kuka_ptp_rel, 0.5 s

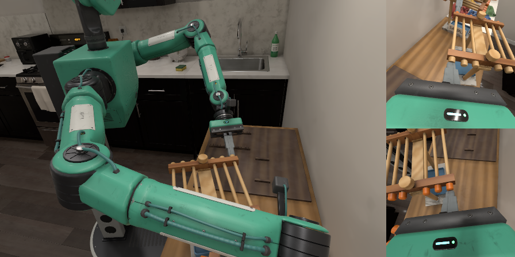R joints 89 73 -98 55 136 -99 68, 545 -617 1031, -5 69 -72, 100 7 0, 0. L joints 107 -12 -124 82 7 3 -75, 527 -335 1032, 7 -83 -55, -100 -8 0, 0. Torso joints 680. Base. Camera 427 -956 1504, -3 86 -51, 100 -2 -8

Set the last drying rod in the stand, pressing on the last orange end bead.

R: PTP_REL {A1 -0.18, A2 -0.90, A3 0.21, A4 -2.88, A5 -0.50, A6 -1.38, A7 -1.29}
R: GRIP(23.0)
L: PTP_REL {A1 0.01, A2 1.25, A3 0.13, A4 1.47, A5 -0.37, A6 -0.44, A7 -0.17}
L: GRIP(23.0)
